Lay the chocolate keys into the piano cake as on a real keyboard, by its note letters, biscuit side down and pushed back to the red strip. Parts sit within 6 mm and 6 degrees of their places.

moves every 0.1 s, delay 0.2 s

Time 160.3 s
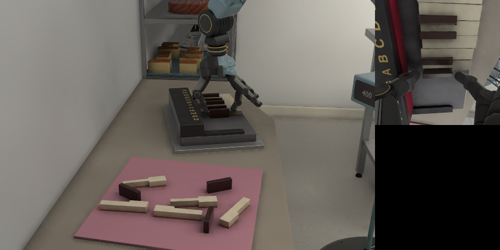C523 R523631605506600501599494509076t500449676i530626655m500549679r470623659e569477544

hold
Rt500502500
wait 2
R500493500t500495500i500499501m500503500
R500486499t500492500m500506500
R499477497t500489500i500499501m500509500
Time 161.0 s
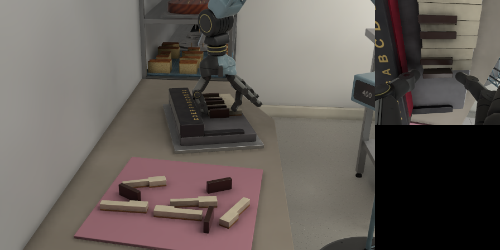C523 R523630605506600501599494509075t500451676i530626656m500549678r470623659e570477544

R496474493t500488500m500511500
R489480482t500487500m500511500e512491490
R483490471500499500500t500487500m500512500e506497486
R475497458500498500500m500508500
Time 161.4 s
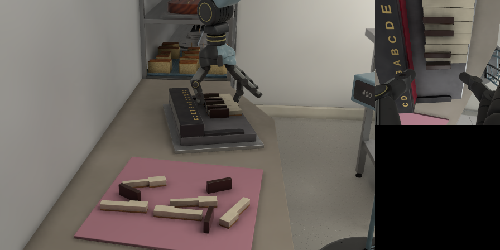C523 R521620602506600501599494509099t500438676i530625656m500561678r470623659e575472540

R470500447499497500500
R467501441499497501500
R466501440500497501500
R466500440500497501500
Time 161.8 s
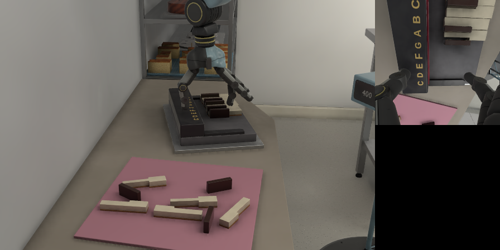C523 R510620581506600501599494512115t500430676i530625656m500568678r470623659e576474530

R465500439499497501500
R465500440499497501500
R465500440499497501500
R466502439
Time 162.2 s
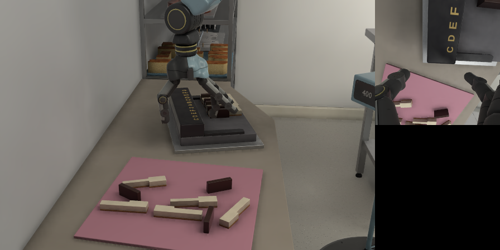C523 R497620559505600501599495516116t500429676i530625657m500569678r470623659e575478520

R466504440499498501500
R466510441499497502500
R466516442499497502500
R471522448499497501500
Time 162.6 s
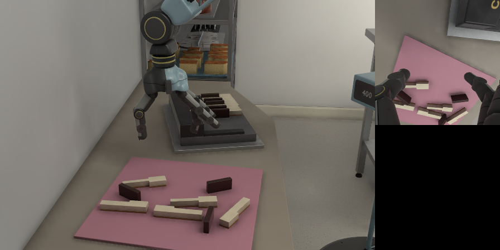C523 R483621533504600501598495519116t500429676i530625657m500569678r470623659e572486508

R476524458
R483519472
R490512483499499502500
R495505493
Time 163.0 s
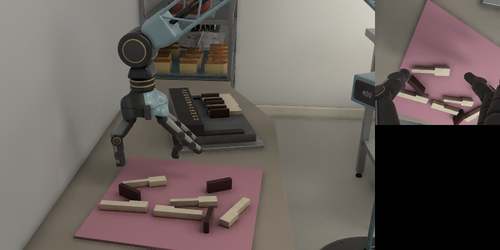C523 R471630513504600501597496522116t500429676i530625657m500569678r470623659e566499499

hold
R500500501500500500500
hold
hold
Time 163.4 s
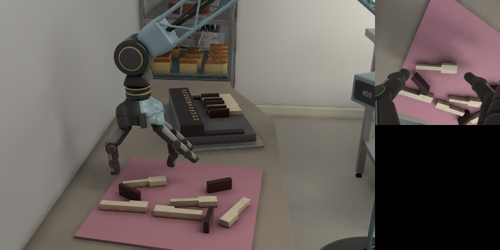C523 R469632510502600501597497523116t500429676i530625657m500569678r470623659e565502497

R499506500
R499513499
R500520499
R500521500
R500517500
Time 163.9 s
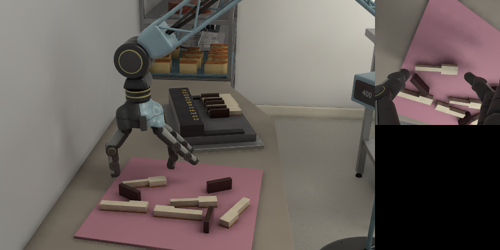C523 R469634509503600501597497523116t500429676i530625657m500569678r470623659e564503497

R500511500
hold
hold
R500500500
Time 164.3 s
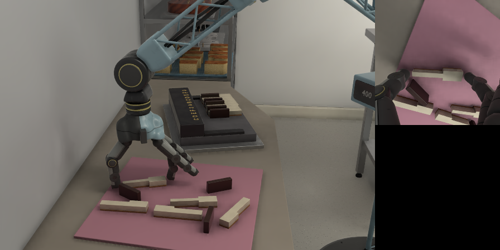C523 R469642509503600501597497523116t500429676i530625657m500569678r470623659e562507497

hold
Rt500505500i500501499m500493500
Rm500493501
Rt500505500m500493501
Rt500505500m500493500
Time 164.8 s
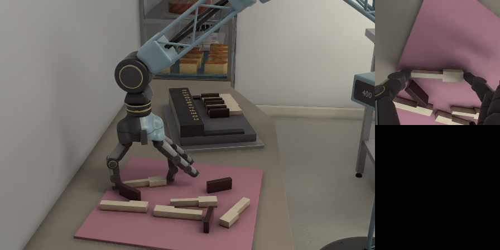C523 R469642509503600501597497523109t500432676i530626656m500564678r470623659e562507497

Rt500506500m500493500
hold
hold
Rm500493501
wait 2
R500493500
R500484501
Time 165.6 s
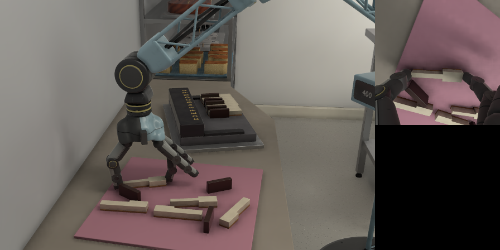C523 R469642509503600501597497523106t500434676i530626656m500563679r470623659e562507497

R502469503
R505458507
R512456517
R519463529500501500500
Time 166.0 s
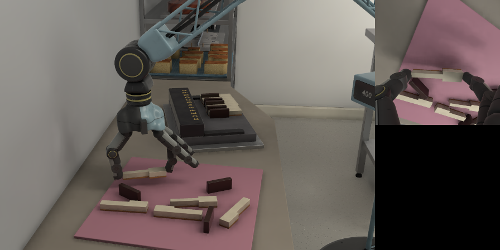C523 R470630511502600501597497523106t500434676i530626656m500563679r470623659e566500498

R527477542
R534489551
R537497557500501499500
R538499559501502499500
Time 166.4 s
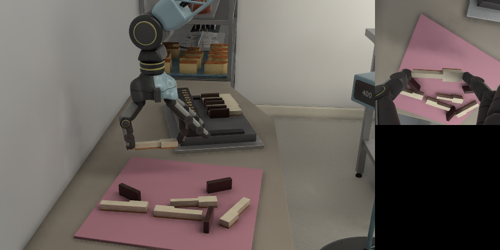C523 R481620527502600500598498522106t500434676i530626656m500563679r470623659e573487505

R539500559
R539500558501501499500
R539499558500502499500
R539499559
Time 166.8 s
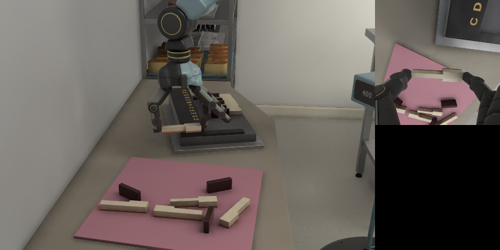C523 R497620551502600501598498520106t500434676i530626656m500563679r470623659e577477516

R539499559
R538500558501501500500
R538500558501502500500
R538501557501502499500
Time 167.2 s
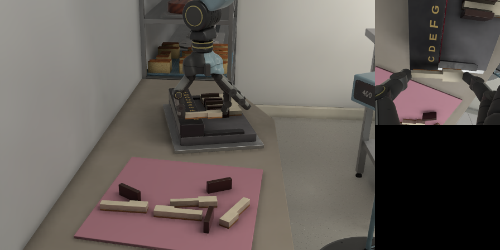C523 R513620576502600500598498519106t500434676i530626656m500563679r470623659e580471529

R533504550
R527508541500501499500
R519508528
R512506518
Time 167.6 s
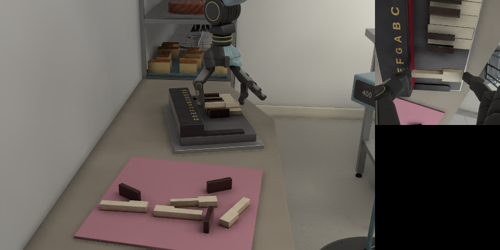C523 R527622597502600500599498517106t500434676i530626656m500563679r470623659e581468541

R505503507
R501501502
hold
R500500500501501500500
